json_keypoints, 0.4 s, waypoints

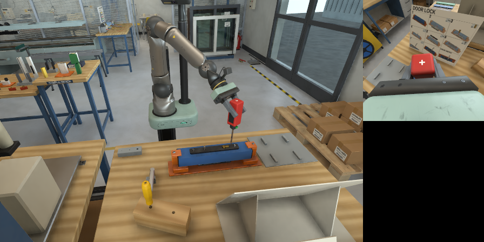R 561 292 294, 70 43 -57, 53 -85 1, 42. Base. Camera 1235 -1 716, -83 8 -54, 12 99 -4
{"arm": {"points": [477.5, 241.1, 363.2, 545.0, 318.7, 294.1, 577.5, 266.1, 294.4]}, "base": [0.0, 0.0, 0.000]}

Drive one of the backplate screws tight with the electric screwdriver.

{"arm": {"points": [459.5, 259.1, 346.3, 532.3, 326.1, 277.6, 545.0, 309.0, 277.7]}}
